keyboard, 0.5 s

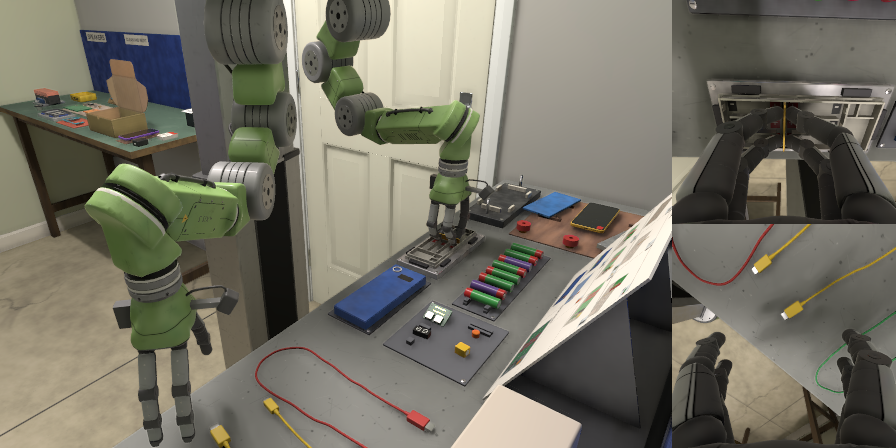R -211 455 473, 4 100 0, 10 0 -100, 126, tips 18 -74 147, 18 74 147, -18 74 147, -18 -74 147. L 233 503 962, 0 100 0, -65 0 -76, 0, tips 18 8 146, 18 -8 146, -18 -8 146, -18 8 146. Base. Camera 537, -1 44 90, 100 3 0

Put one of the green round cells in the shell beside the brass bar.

L> d3 r20 s10 k1 e4 z37 thumb 0 21 1 index 0 -22 1 middle 0 -22 1 ring 0 21 1
